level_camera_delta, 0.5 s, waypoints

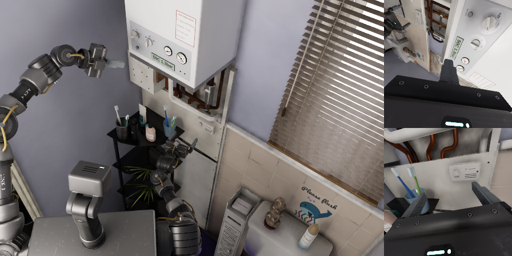R 44 1349 1192, 42 6 90, 91 -7 -42, 110. L -219 803 1058, 80 43 41, 29 -89 36, 0. Camera 2448, 4 73 68, 100 -6 0

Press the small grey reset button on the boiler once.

R501500500 L507526602519468471501
